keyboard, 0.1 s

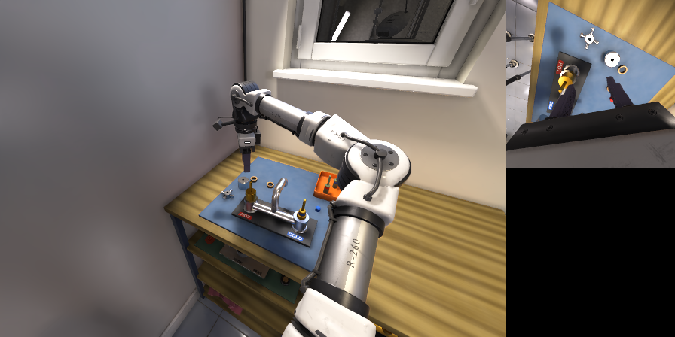R -24 358 540, -1 100 -1, -13 0 99, 59. Base. Camera 527, 0 58 82, 100 0 0

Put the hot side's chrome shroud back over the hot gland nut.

> a4 f16 w15 q3
